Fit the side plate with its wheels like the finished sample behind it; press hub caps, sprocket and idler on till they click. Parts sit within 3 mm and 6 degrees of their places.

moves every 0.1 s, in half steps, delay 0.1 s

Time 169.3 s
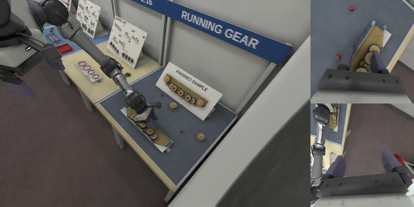C550 R432571323506600503474504403094e357542287 L507684368559578478468498405048e436652447

L508510539502462506495
L510510541502462506500
L511512542503462507497e489508483
L511514545502462509500
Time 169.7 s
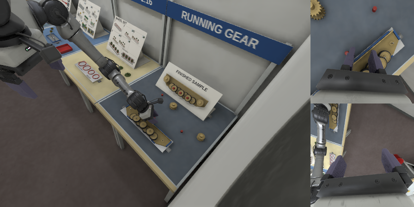C550 R432571323506600503474504403094e357542287 L509686376558581496496498400038e434654445

L508514545501464507500
L508516539501474504500
L505518529501484502500
L503512516
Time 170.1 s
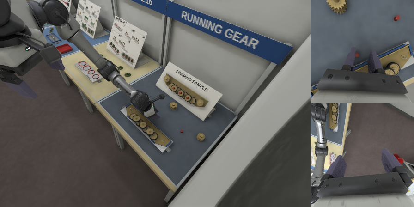C550 R432571323506600503474504403094e357542287 L511689386553584510520499402035e433655443

hold
hold
L502500499
L500502500501500502496
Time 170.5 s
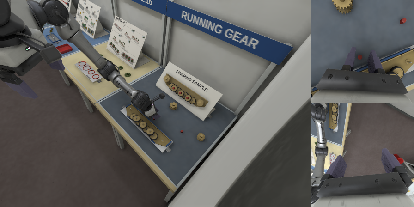C550 R432571323506600503474504403094e357542287 L511691388553584512523500403035e433655443

L501512502
L501522502500500500500
L500530500
L500530500
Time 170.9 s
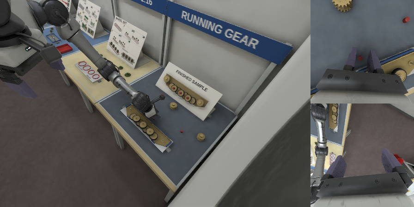C550 R432571323506600503474504403094e357542287 L512694388552584513524500403031e433655443

L500522500
L500512500
L500506500
hold
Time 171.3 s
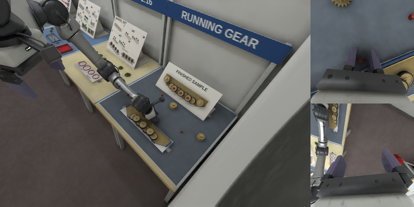C550 R432571323506600503474504403094e357542287 L511698388553584513524500403031e432655442

L500500500
L500500500500500500470
hold
hold
hold
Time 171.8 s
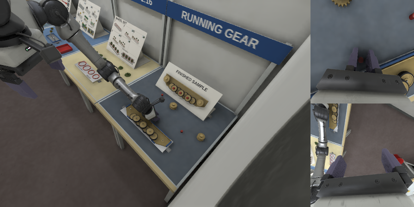C550 R432571323506600503474504403094e357542287 L511699388552584513524500403020e432655442

hold
hold
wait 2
L497482500500502500500
L493466498500508500500
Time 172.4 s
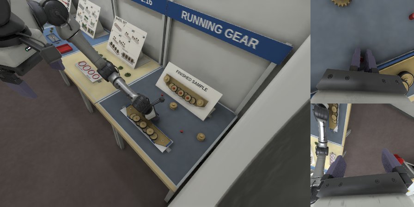C550 R432571323506600503474504403094e357542287 L511698388552584513523500403014e432655442

L484462493500520500500
L473466488500532500500e492500535
L464474488501538502500e490500539
L464482488500538500500
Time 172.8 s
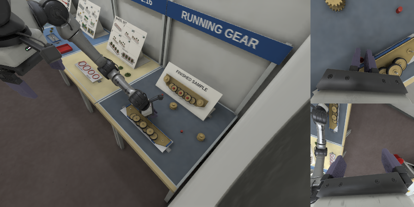C550 R432571323506600503474505403094e357542287 L507690386554584503506500400014e432655447

L466486486500538500500
L466486486500538500500
L464488488498538501500
L464490488498538501500
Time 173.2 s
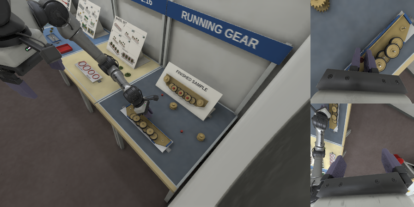C550 R432571323506600503474505403094e357542287 L499687383553584488478500402014e431654456

L463488489500538500500e502490534
L462488487500538500500
L455490485500536500500
L453492486501534502500
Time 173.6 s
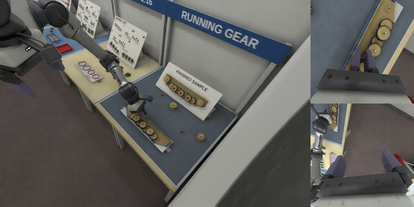C550 R432571323506600503474505403094e357542287 L491685380548584474452500412014e432652464

L460500488498524501500
L474508493498512501500
L485508497
L496502498500502500500
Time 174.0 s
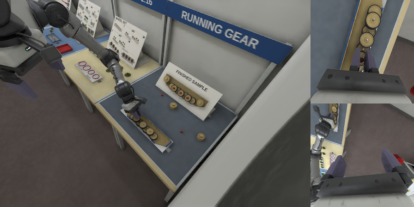C550 R432571323506600503474505403094e357542287 L484685378543584467439500421014e432650468

hold
hold
L500502500
L500504500
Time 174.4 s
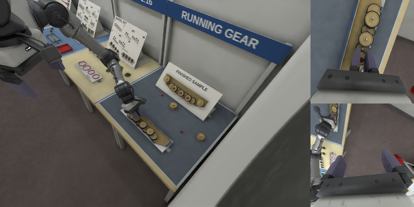C550 R432571323506600503474504403094e357542287 L484685378543584467439500421014e432650469

L500506500
L500508500
L500510500
L500510500e492506496
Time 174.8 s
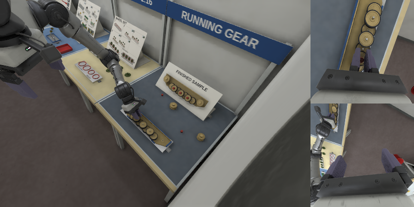C550 R432571323506600503474504403094e357542287 L484686378543584467439500421014e431650468

L500510500
L500512500
L500512500
L500512500
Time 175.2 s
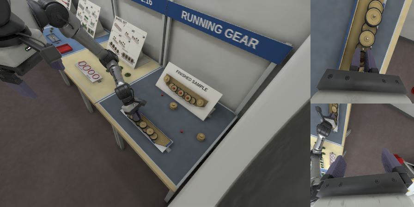C550 R432571323506600503474504403094e357542287 L484688378543584467439500421014e430651468

L500516500
L500520500
L500500500
hold
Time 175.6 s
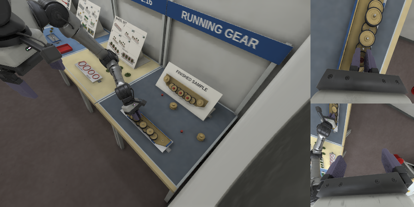C550 R432571323506600503474504403094e357542287 L483689378542584467439500421014e430651468

hold
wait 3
L502500499500500500511
hold
hold
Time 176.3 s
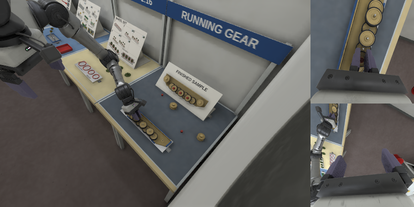C550 R432571323506600503474504403094e357542287 L483689378542584467439500421014e430651468

hold
hold
hold
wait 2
L501480502500498500500
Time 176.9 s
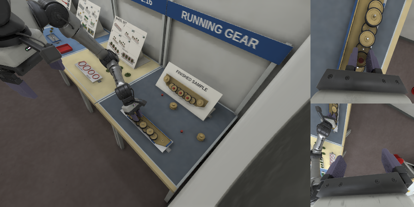C550 R432571323506600503474504403094e357542287 L484689378543584467439500421025e431651468

L506462508500496500500
L529460536500490497500e507484525
L549474568499484496500e502478544
L559492586498480494500e497478554
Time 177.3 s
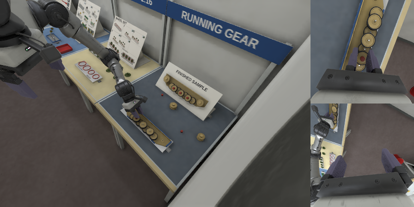C550 R432571323506600503474504403094e357542287 L486683381544584468442500419025e432649470

L562506594498478494504e493480552
L562514594498474494500e487484544
L562514591497472493507e486488537
L564514592498472491500e487490531
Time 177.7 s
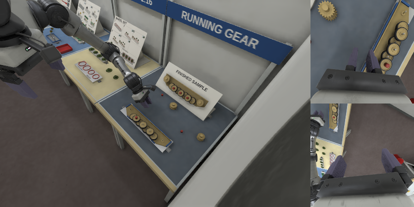C550 R432571323506600503474505403094e357542287 L499683400552581475456501410026e431644481

L562514594498474491500e489490524
L562514594497474493500e491490520
L561516592498476494500e495492517
L557516587499478496500e500492513
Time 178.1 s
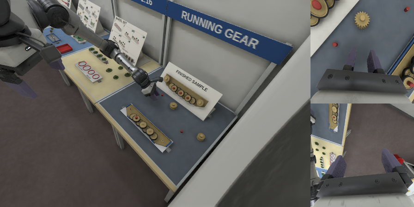C550 R432571323506600503474505403094e357542287 L513686420561578484475500403032e428642487

L554516577499482496503e503492507
L541516557499488496500
L526514536500494497500
L512510516
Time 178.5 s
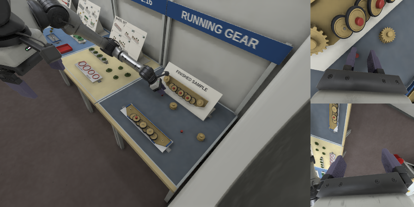C550 R432571323506600503474505403094e357542287 L524689437565576492488500401032e429640489

hold
hold
hold
hold
hold
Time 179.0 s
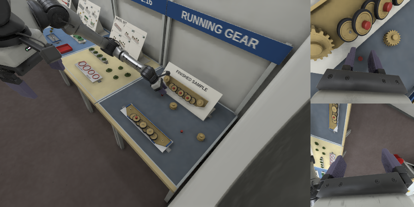C550 R432571323506600503474504403094e357542287 L525691439565575493488500401035e430640489

L499512498500500500495
L499524498
L499530498
L500528500
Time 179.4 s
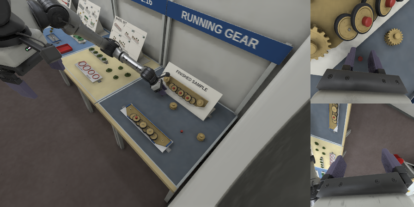C550 R432571323506600503474504403094e357542287 L525694439565575493488500401032e429641488

L501522502
L500514500
hold
L500502500
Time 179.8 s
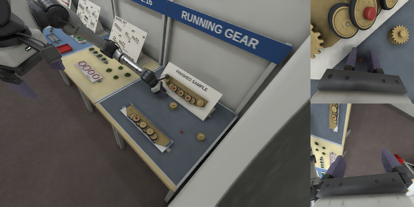C550 R432571323506600503474504403094e357542287 L525698438565575493488500401030e429642486

L500500500500500500470
hold
hold
hold
hold
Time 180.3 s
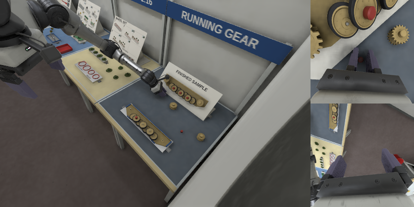C550 R432571323506600503474504403094e357542287 L525698438565575493488500401018e429642486

hold
hold
hold
L490488488e493506501
L479474471500504500500e488506502
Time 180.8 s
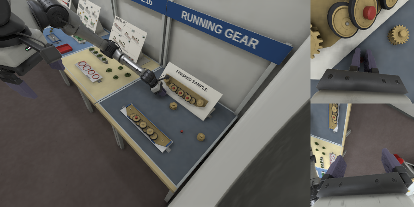C550 R432571323506600503474504403094e357542287 L525698438565575493488500401014e429642486

L467468442500510500500e490506498
L459468417500516500500e497508490
L457476401500522500500e502512480
L455480395500526500500e507512477
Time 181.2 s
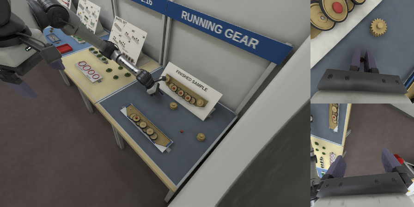C550 R432571323506600503474504403094e357542287 L518691424565575487480500402014e427644485

L456482394500528500500e512510473
L456482397498528501500e513510469
L457482396498528501500e515508465
L456484394500530500500e517510461
